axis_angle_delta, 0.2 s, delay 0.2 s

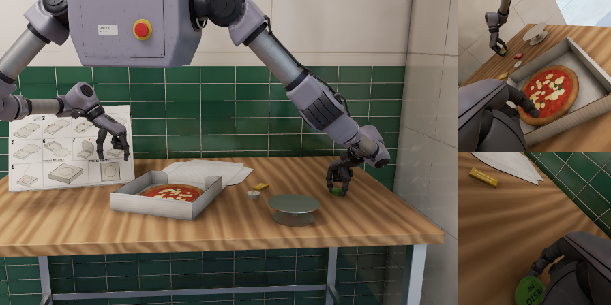R 405 -512 17, 0 0 -100, 77 64 0, 20, tips 14 22 124, 23 71 126, 5 44 66, -12 41 58, -27 38 53. L 224 211 133, 0 0 -100, -14 99 0, 49, tips 14 -3 124, 24 -90 126, 5 -43 74, -11 -40 66, -27 -38 59. Base. Camera -1076 -504 506, 94 24 -24, 24 -97 0

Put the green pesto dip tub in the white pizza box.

right position: -0.4 0.6 4.7; rotation: -0.28 -0.05 0.96 0.5; gripper: 0.5; thumb: 0.1 1.0 -0.2; index: -0.1 -1.1 -0.2; middle: 0.0 0.1 -0.3; ring: 0.0 0.1 -0.2; little: 0.0 0.1 -0.1
left position: 0.0 0.0 0.0; gripper: 4.8; thumb: 0.0 -0.1 -0.1; index: 0.0 0.0 0.0; middle: 0.0 0.0 0.0; ring: 0.0 0.1 0.0; little: 0.0 0.0 0.0
base: 0.0 0.0 0.0
